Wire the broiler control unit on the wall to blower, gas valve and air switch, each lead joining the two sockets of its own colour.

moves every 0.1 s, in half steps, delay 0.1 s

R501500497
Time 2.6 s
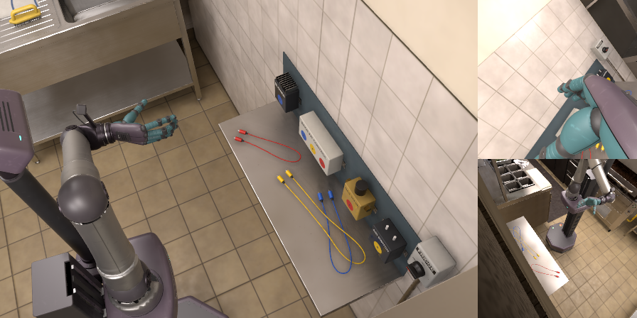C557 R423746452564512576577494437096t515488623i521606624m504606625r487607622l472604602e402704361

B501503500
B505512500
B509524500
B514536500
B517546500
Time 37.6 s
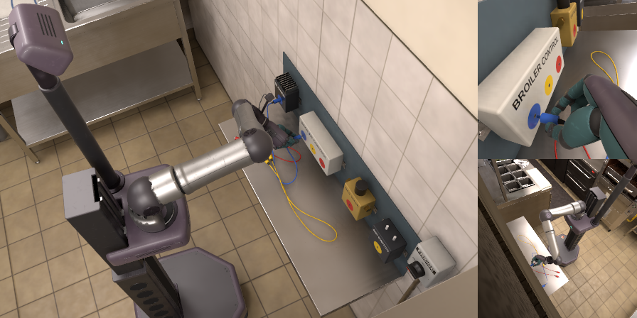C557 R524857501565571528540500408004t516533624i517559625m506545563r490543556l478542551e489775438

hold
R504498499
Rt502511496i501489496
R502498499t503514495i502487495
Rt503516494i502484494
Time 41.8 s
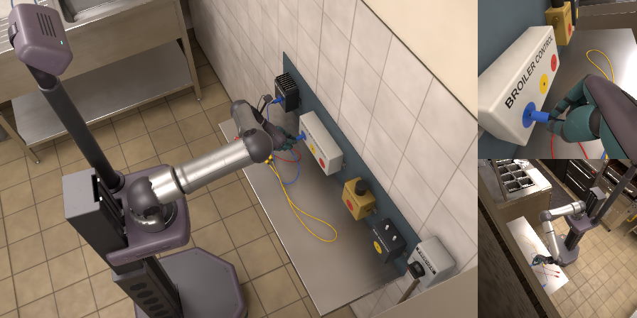C557 R521858500566571527537500407000t515538625i516557626m506544574r490540566l479539560e489777439

Ri503483494m500500497r500500497
Rm500500497r500500497l501501497
Rm500500497
Rm500500497r500500497l500500498
Rm500500497r500500497l500500498
hold
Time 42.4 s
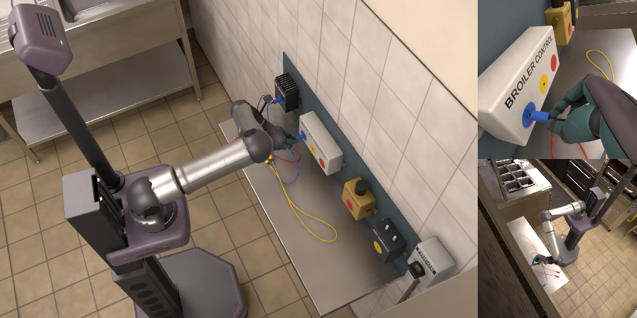C557 R521858500566571526537500407000t515539624i517556626m506544567r490540559l479540554e489777439

R503498501m500500497r500501498l500501498
R507498503
R509496506m500500497r499501498
R514494510
R519494514m500501499r500501499l500501499
R523494516
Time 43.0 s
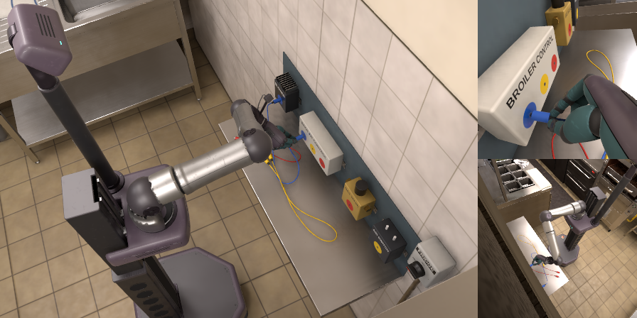C557 R522857501565571526537500407000t514540624i517556626m507544563r490541557l479541552e489777439

R522496514
R517498510r499502499
hold
hold
R507500503t503515495
R499500498t503509497i502488496m500500502r500499502l500499501
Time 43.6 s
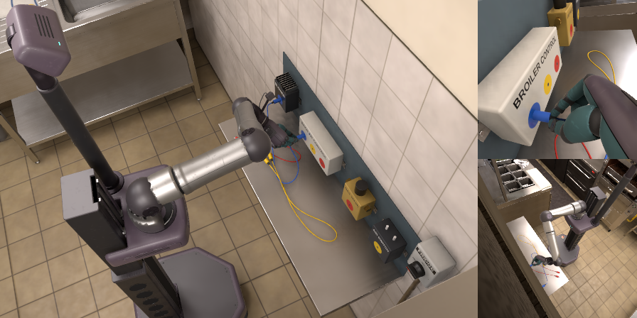C557 R523857502565571526536500407000t513540624i516557626m507545563r490543556l478542551e488777440

R498500497t502496499i500500498m500499503r500499503l501499503
R498498497t501488500i498508499m500499509r500498508l501498507
R492494496t501487500i498509499m500499505r500499505
R485488493500496500500i498509500
R477482487499488498500t500496500i499504500m500500502r500500502l500500502
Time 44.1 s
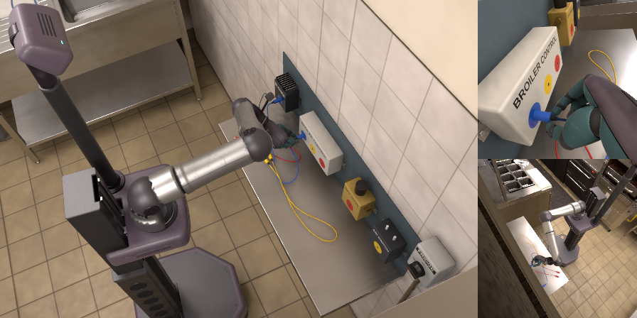C557 R523857502566571526537500407008t515531624i515563625m507544570r490541563l479539557e489776440

R471476483501480497500i500501500l500500502
R468476481502468496500t500501500r500500502
R466474479502458496500i500499500m499500502
R463476484502452496500r500499501e504456446
R462478490501450497500m500500502e503460447
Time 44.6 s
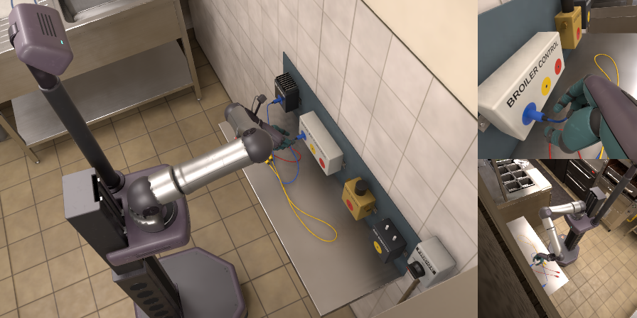C557 R517852499561569539554500416013t515528624i515567625m506544573r490541565l478539560e489768432

R459482497499450496500r500499501
R460486501499450496500
R461488507499450496500
R461490510501450497500
R461492514501450497500
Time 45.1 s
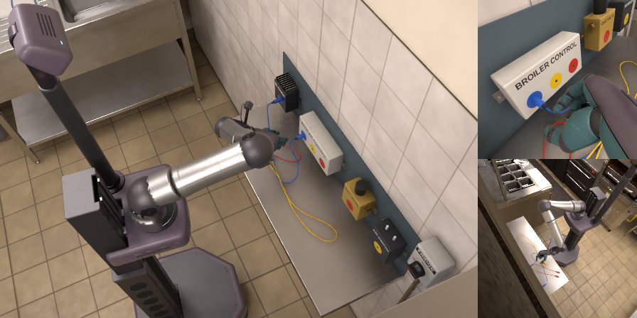C557 R509849500546568558579498439012t515528624i515566625m507544574r490540566l478539560e489761424

R463494516501450497500
R464496518499450496500
R466496518499450496500
R465498519498448497500
R465498519499448498500e498488462
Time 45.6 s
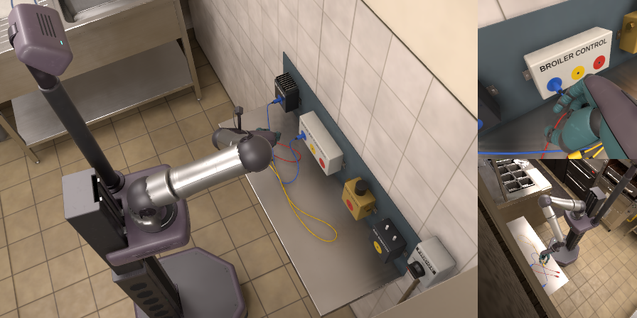C557 R501849505525567570595496470012t515528624i515566625m507544574r490540566l478539560e488756418

R466500521499448498500e500492461
R468502520499450498500e501496463
R468506520496450498500e500500468
R469508522496450498500
R469512522496450498500
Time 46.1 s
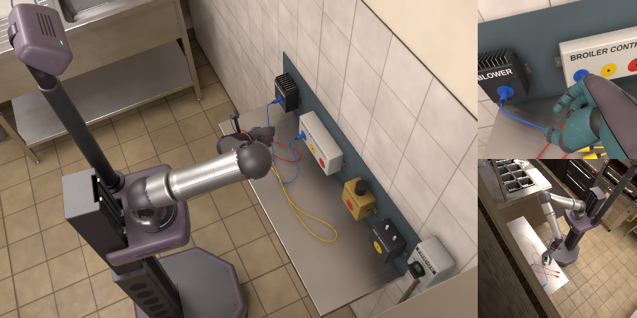C557 R493849510500568573600494505012t515528624i515566625m507544574r490540566l478539560e488755411

R469514522497450499500
R470518520497450499500
R472522519497450499500
R475526517498450501500
R477528516498448501500
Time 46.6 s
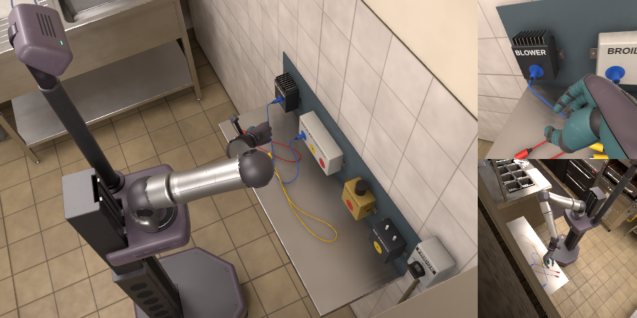C557 R486853514476570567592494539012t515528624i515566625m507544574r490540566l478539560e490760406

R479532515498448501500
R480534514497450499500
R484536511497450499500
R485538510497450499500
R487540509497450502500
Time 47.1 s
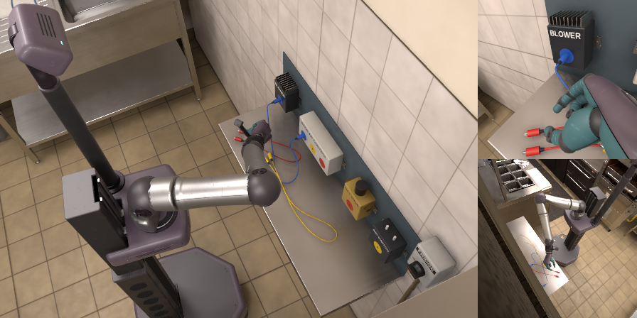C557 R482860517454571553572496569012t515528624i515566625m507544574r490540566l478539560e494776398

R488540508497450502500
R488540508497450502500
R488540511497450502500
R485540510498450504500
R485540510498452504500
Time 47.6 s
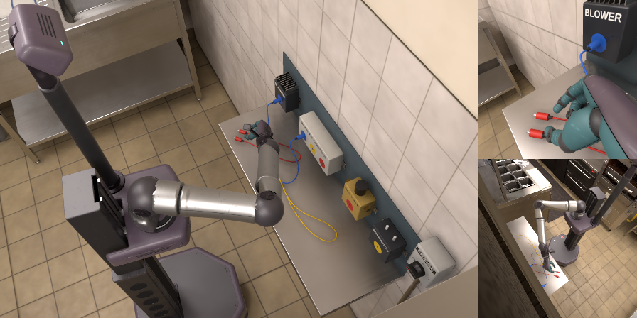C557 R479869519438571532544498590012t515528624i515566625m507544574r490540566l478539560e494799397

R485536510498456504500
R488530508499464503500
R491518504499476503500
hold
hold
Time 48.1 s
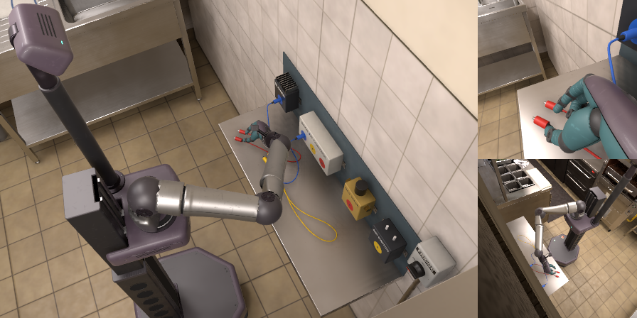C557 R476875520430570514519500598012t515528624i515566625m507544574r490540566l478539560e494808405

R499498498500498500500
R499498498
hold
hold
R489506502
R480514506501502497500
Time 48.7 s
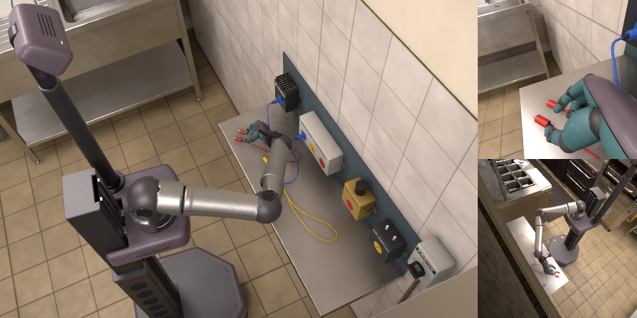C557 R476875520429570513518500598012t515528624i515566625m507544574r490540566l478539560e493808405

R472522509
R472524509
R477528509501502497500
R480530506
R486528505
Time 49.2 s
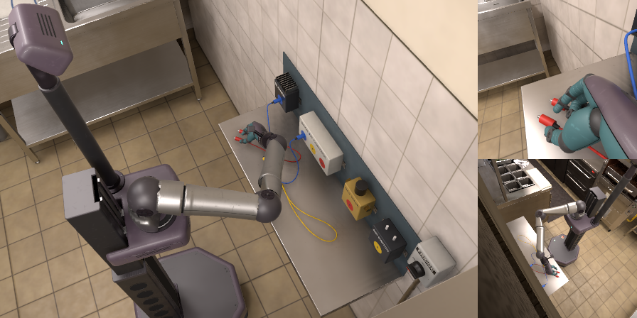C557 R472880522431571513519500598012t515528624i515566625m507544574r490540566l478539560e493811407

R489522502500502500500
R494514499
hold
hold
hold
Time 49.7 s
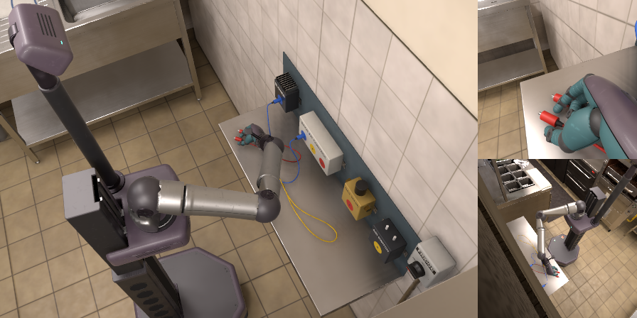C557 R470884523431571514520500598012t516528624i515566625m507544574r490540566l478539560e493813408

Rt499504500i500495500
hold
Ri500495500
Rt499504500i500495500
Ri501494500
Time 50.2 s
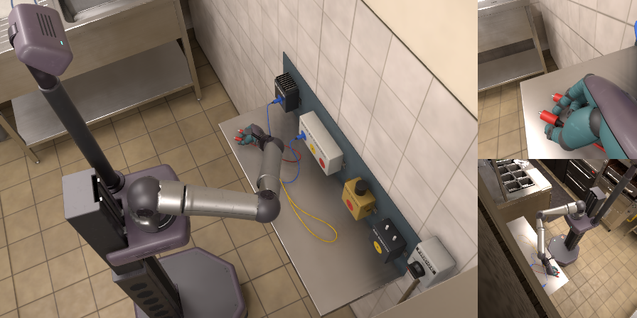C557 R470884523431571514520500598007t516531624i515562626m507544574r490540566l478539560e493813408

Rt499500500i500497500
Rt500510497i502488496m500500499r500500499l501500499
Rt501520493i504479491m500500497r500500497l501500497
Rt502527490i505473488
R499492496500510500500m500500497r500500497l501500497
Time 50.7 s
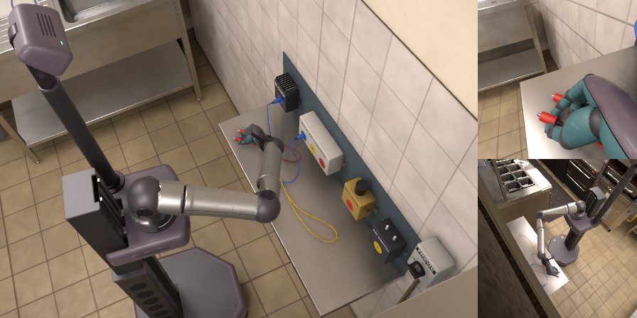C557 R470884523431571514520500598003t516533624i517558625m507544572r490540564l479539558e493813408

R501482494500520500500m500500497r500500497l501500497
R502468489500534500500m500500497
R504456485500542500500t503519494i503482493m500500497r500500497l500500498
R505444482500548500500t503512496i502489496m500500497r500501497l500500498
R506432481500550500500m500500497l500500498
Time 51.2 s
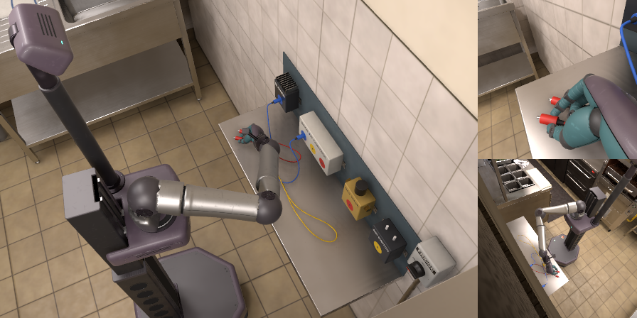C557 R471879522435571526537500593003t513533624i517558626m507544568r490540560l479539554e494802402

R507422478500550500500m500500497r500501498l500501498
R510416476500550500500m500500497r500501498
R512414472500550500500
R516416470500550500500
R523422463499550498500t503512497m500501499r500501499l500501499
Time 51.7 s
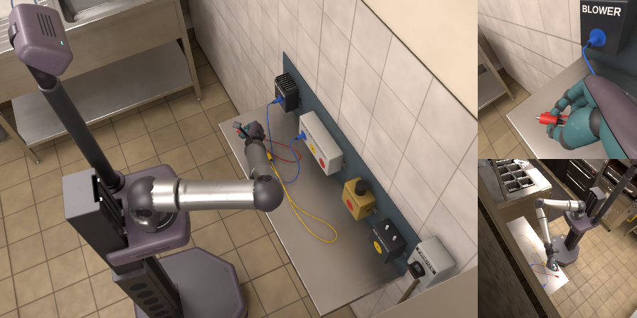C557 R474863518448571547567500574003t513533624i517558626m507544564r490541557l478540552e493772403

R530428455499552498500
R539440447499552498500i501488496r499502499l500501499
R544452441500552500500t503515495i501485494
R549466437500550500500t503518494i502483493
R553478432498550501500t504520493i503481492
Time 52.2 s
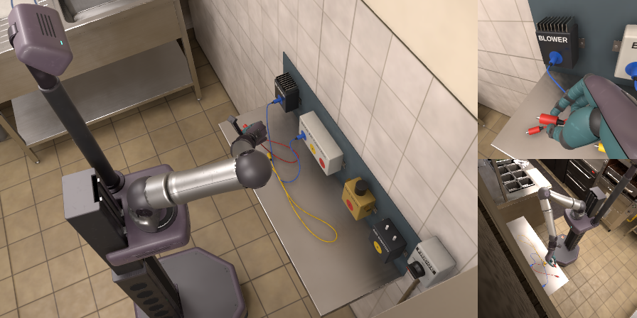C557 R482851510468571562589500546004t513533624i516558625m507545563r490543556l478542551e485750404

R554488431498550501500t504522492i504478491
R554494431498550501500t503515495i502485494
R554498431500550500500t503512497i502488496m500500499
R554498431499550498500t503515496i502486495
R554500431499550498500t503513497i502488496
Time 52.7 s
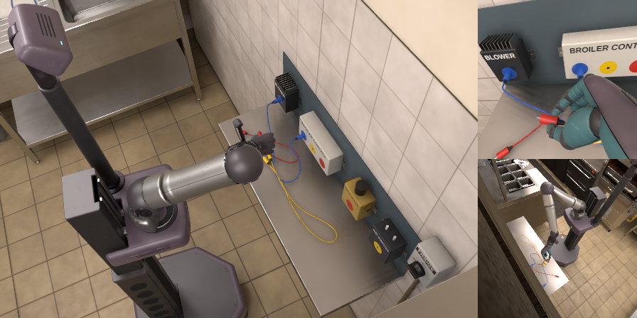C557 R494849497491572569599501512004t513533624i516558626m507545562r490543556l478542551e482743403

R553498432499552498500t503514496i502487495
R554498434500552500500t504516495i503484494m500500501
R554498434500552500500t503514496i502487495
R554500434498550501500t503512496i502488496
R554500434497550499500
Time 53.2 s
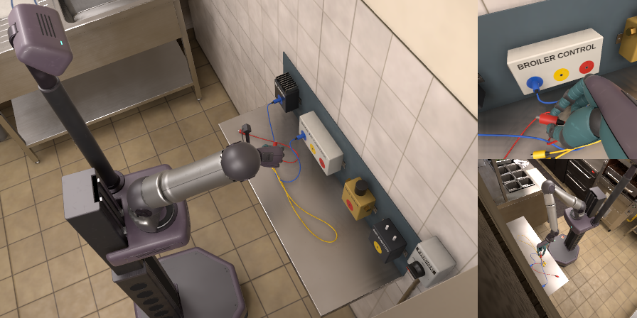C557 R505849485513572568598501480004t513533625i517558626m507545563r490543556l478542551e480741404

R555502435497550499500
R558504436499552498500
R560510439500552500500
R559516445500552500500
R556526461500550500500
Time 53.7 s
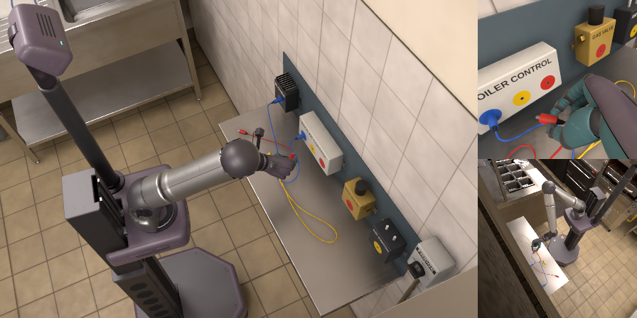C557 R519850470538572558583501444004t514533624i517558626m507545563r490543556l478542551e481742406

R551536475499550498500
R546534493497550499500
R540528502497550499500
R533516509498546501500
R523508509500538500500
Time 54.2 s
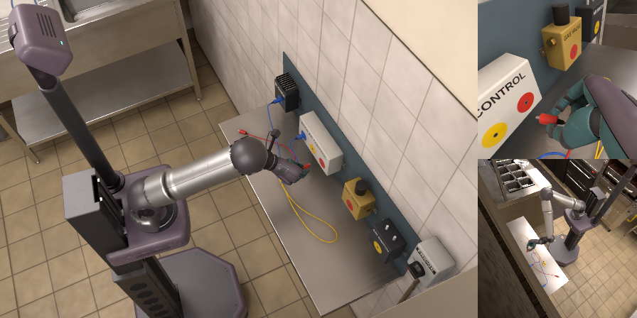C557 R530856466556573541559500419004t514533624i517558626m507545563r490543556l478542551e486751415

R513502508500526500500
hold
hold
hold
hold
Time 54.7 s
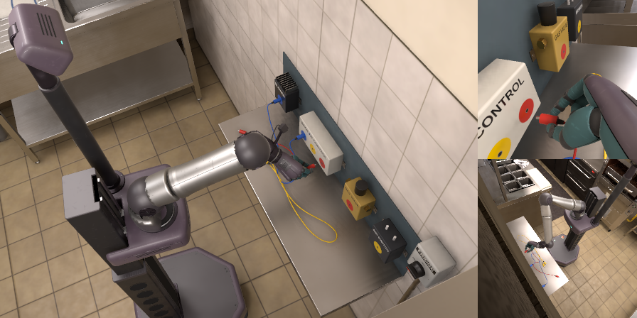C557 R533857467561573532547500411004t514533624i517558626m507545563r490543556l478542551e487753419

R507498500502506496500e506512501
R511498502503512493500
R517498503504518492500
R516498506503516493500
R516498506501512494500
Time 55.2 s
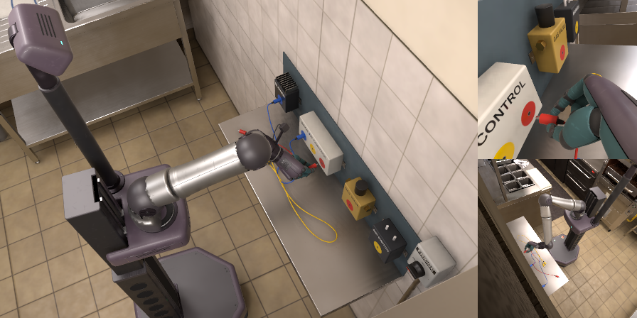C557 R535857468565570529541500409004t514533624i517558626m507545563r490543556l478542551e488756421

R516498506
R514498503
R511498502
R506498501
hold
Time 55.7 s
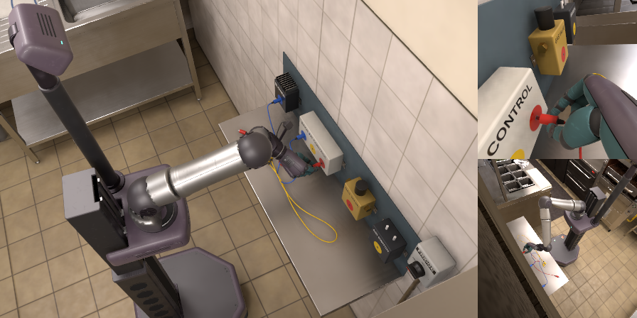C557 R538857469567569526537499407004t513533624i517558626m507545563r490543556l478542551e488758423

R503498501t503514496i501485494
Rt504517495i502482493
Rt504519494i503480492
R502498499502500499500t505522492i504478490
Rt505524491i504476489
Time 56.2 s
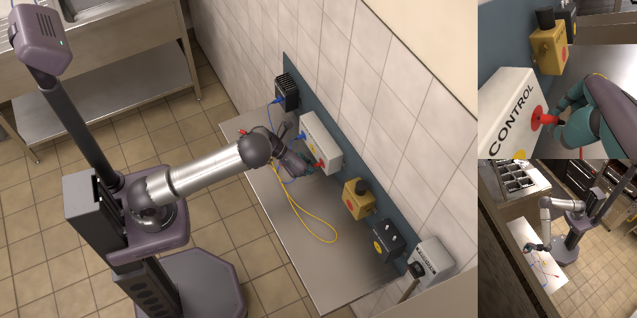C557 R538857469567569526537499407003t513533624i517558626m507545563r490543556l478542551e488758423

Rt505525491i503474488
Rt506525490
hold
R501498502
R505498504500502500500
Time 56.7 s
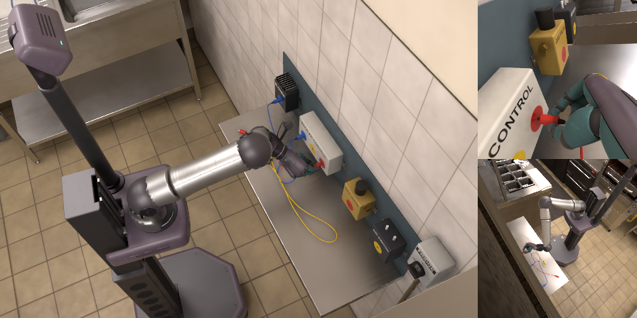C557 R539857469567569526537499407002t512534624i517558626m507545563r490543556l478542551e488758422

R507498507
R510498510500504500500
hold
R507498510t508523491i504474488
hold
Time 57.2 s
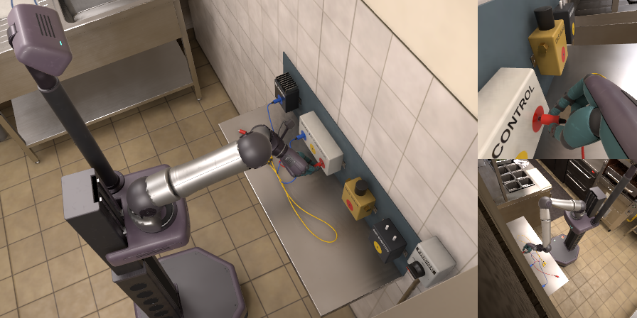C557 R539856470568570524535499406002t511535624i517558626m507545563r490543556l478542551e488759424

hold
hold
R506500505
hold
hold
R506498501t504512496i502486495
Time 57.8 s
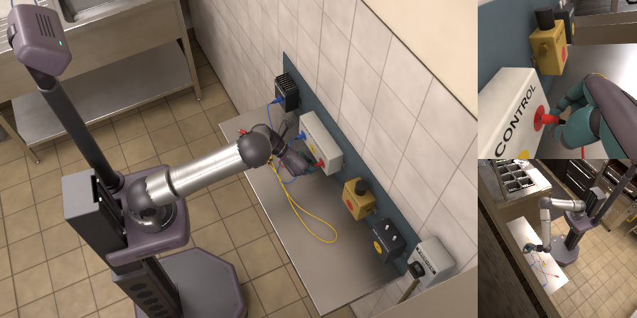C557 R539856470568570524534499406002t512534624i516558626m507545563r490543556l478542551e488759424

R504498499t499500500i500499500
Rt500498500i500502500
Rt501496500i500504500
R498498497t502495500i499506499m500500502r500499502l500499501
R491498494t503495500m500501504r501497503l501498505
R483496490502498499500t503498501m500500505r500499505l500499504
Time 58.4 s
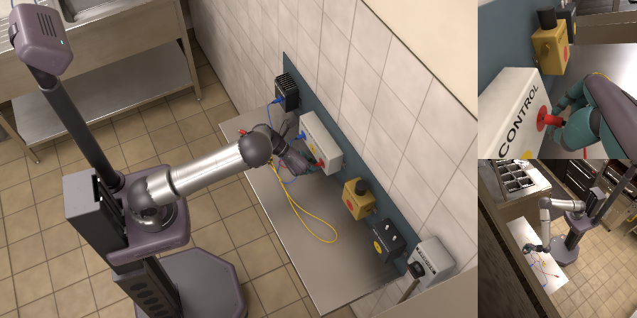C557 R540856470568569525535499406011t512529624i515564625m507545564r490542557l478541551e488758424

R477498487i500501500m500497506r500499504l501498504
R477504487500496500500t501501500i500499500m500497505l501499504
R479510488500496500500m499500505r500500502l501499504
Rr500500502
R491506494m500500502r500500502
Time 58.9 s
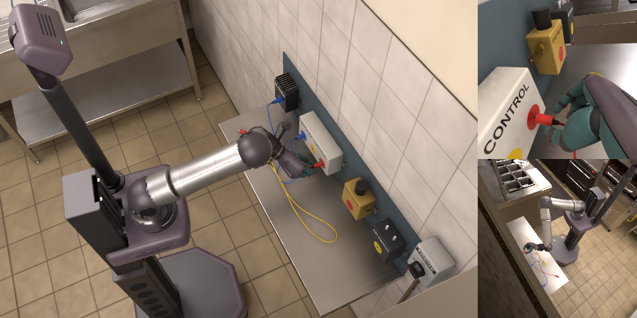C557 R536857468567569526537499407011t514528624i515565625m506543572r490541562l479539558e488758423

Rm500500502r500500502
Rm500500501r500500502
Rr500500502
R499498498
Rt500504500i500496500
R498498501
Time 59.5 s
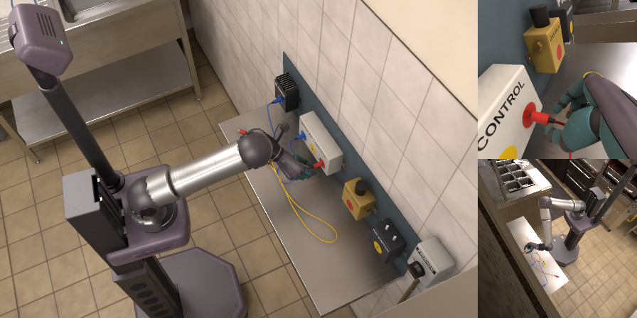C557 R536858468567569527537500407010t515529624i515564625m506543574r490541566l479539559e488758423

R498500501t500504500i500495500
R498500501t500504500i500495500
Ri500495500
Rt500504500i500495500
Rt500504500i500495500
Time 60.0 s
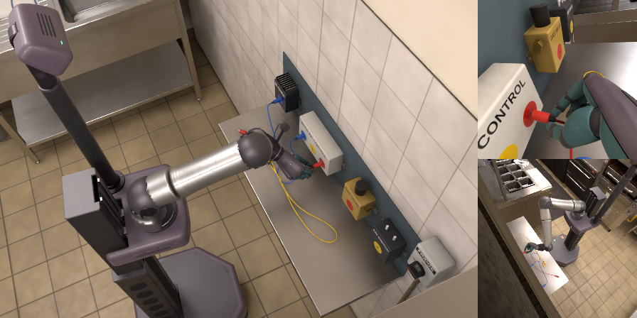C557 R535858469567569527537500407000t515535624i516557626m506543574r490541566l479539559e488758423

Rt500504500
R502496499t501502499i501496498
R506496501t501507497i501491496m500500498r500500498l500501499
R509494503t502514496i503485495m500500497r500500497l501500497
R513492508t502515496i503485495m500500497l501500497
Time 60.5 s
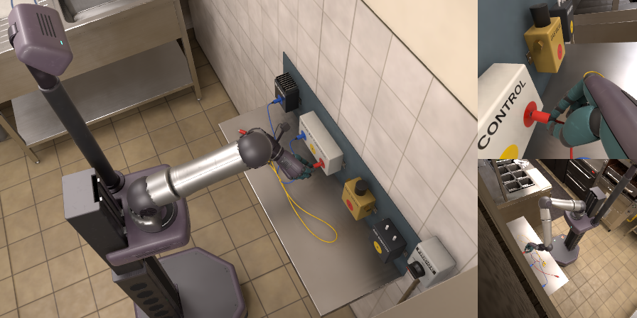C557 R536858469567569526537500407000t514537624i516555625m506543572r490541564l479539558e488758423

R518492512t502515495i503484494m500500497r500500497l501501497
R523492516m500500497r500500497l501500497
R523494516m500500497l500500498
Rm500500497r500500497l500500498
hold
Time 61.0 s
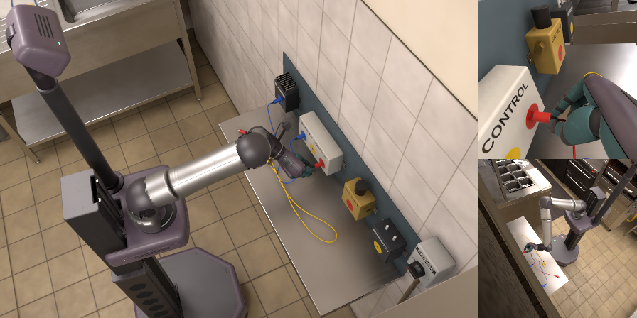C557 R537857469567570526536499407000t514540623i516557626m506544568r490540560l479539554e488758423

Rt503512496m500500497r500501497l500501498
hold
Rm500500497
R511498509l500501499
R505498504t503507498i502489496m500500501r500500501l500500501
R499498498t502496500i500500499m500500505r500499502
R498498497t501489501i499508499m500500509r500499506l500499505
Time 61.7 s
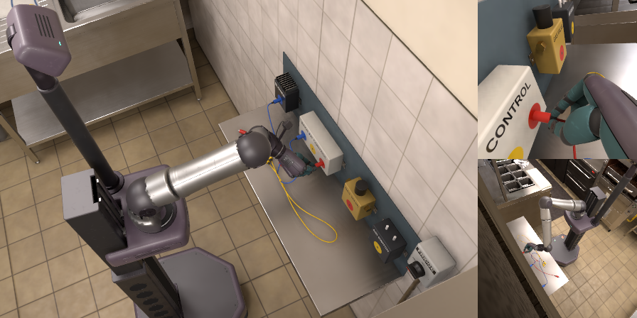C557 R537857469567570526536500407000t514539624i516557626m506544565r490541558l478541552e488758423

Rt501488500i499510499
R492494496t500491501i499510500m500500505
R483488490500498500500t500497500i499505500r500500502l500500502
R473478485503490498500i500501500r500500502
R465472481508482494500i500499500r500500502l500500502
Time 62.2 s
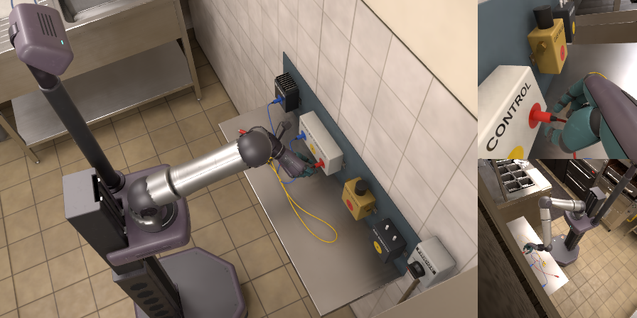C557 R537856469567569527537500407014t515527624i515567625m507544574r490540563l478540557e488757423

R456470482513470491500r500500502e489462452
R448470487516462489500i500499500l501500501
R443474502518456488500l501499501
R442480518517454486500
R447486532516452484500
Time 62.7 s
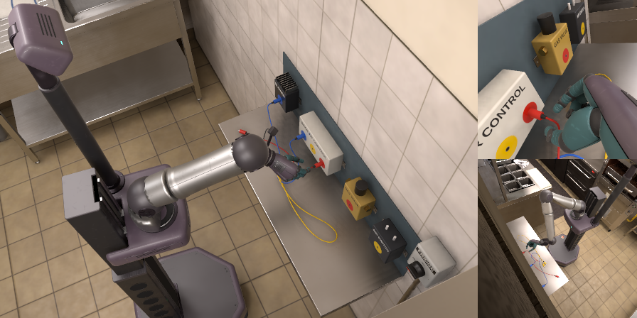C557 R528851468564562545555504417013t515527624i515566625m507544574r490540566l479539559e485750415

R451492541515452483500
R456496545512452482500
R457500547510450483500
R459500550508450483500
R459500550506450481500
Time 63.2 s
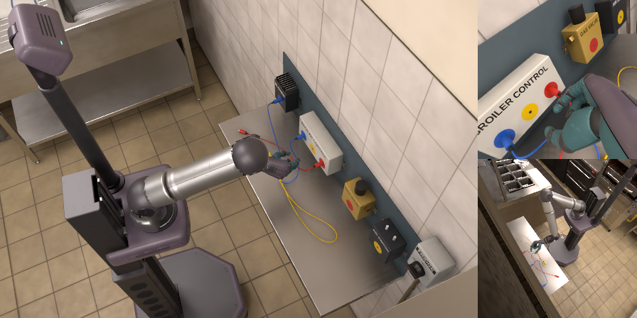C557 R517849478549549572582503442013t515527624i515566625m507544574r490540566l479539560e486751413

R462500550504452481500
R463500552502452482500
R463498552499450481500
R463498552498450482500
R461498553498450482500
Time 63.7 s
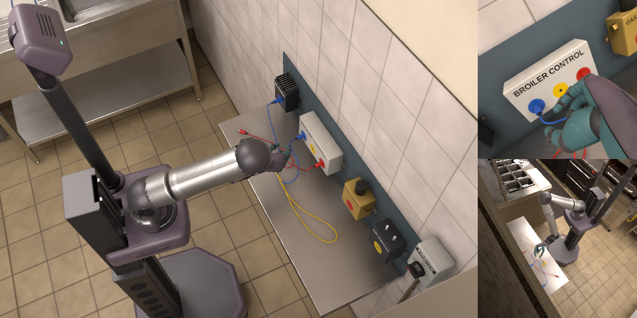C557 R510849488530543585595493470013t515527624i515566625m507544574r490540566l479539560e488754415

R463498555496450483500
R464498554494450485500
R464496554491450484500
R464496554490452485500
R463496555490452485500
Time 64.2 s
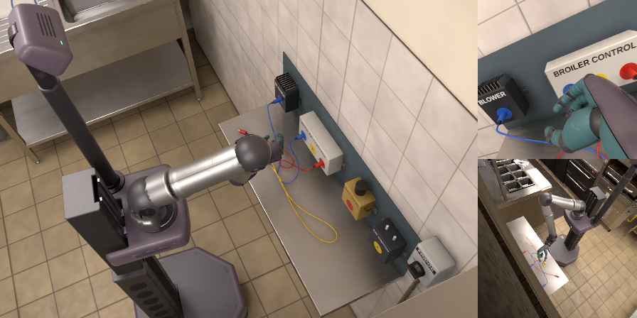C557 R501849501502545589598480508013t515527624i515566625m507544574r490540566l479539560e487753419

R464498557488452486500
R465502555487450487500
R465506555485450489500
R466512553484450491500
R466518553483452492500
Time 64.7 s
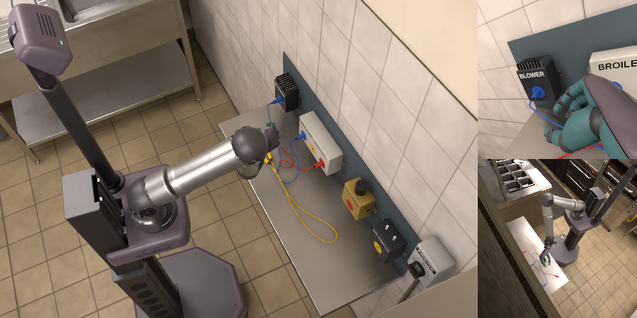C557 R494849511479552583589474539013t515527624i515566625m507544574r490540566l479539560e485751422

R467526552481452494500
R470534548482452495500
R472542544481452496500
R477548537482452498500
R481554532480452499500
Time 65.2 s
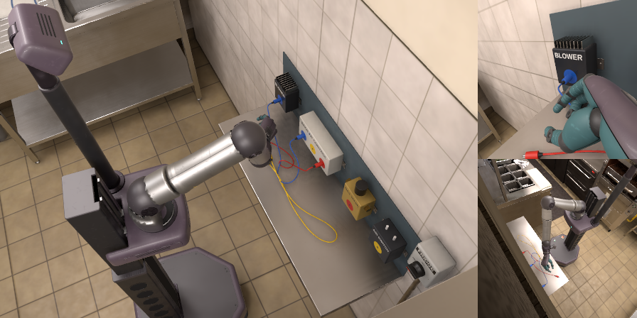C557 R486855521456563564569478569013t515527624i515566625m507544574r490540566l479539560e485753429

R483558529480452499500
R485560525478452500500
R485560525478452503500
R486558522477454506500
R486550519480458506500
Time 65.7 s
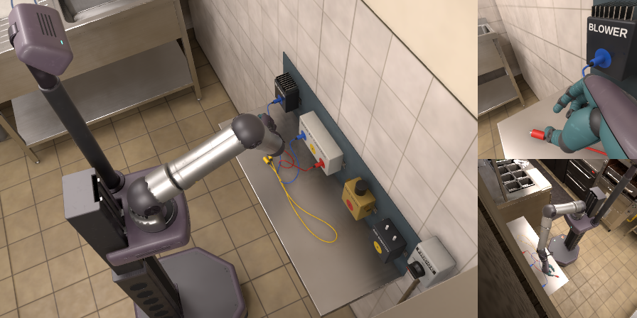C557 R482868527437570534539491592013t515527624i515566625m507544574r490540566l479539560e482763446

R489538512482466505500
R492522506488478504500
R494510502494488502500
hold
hold
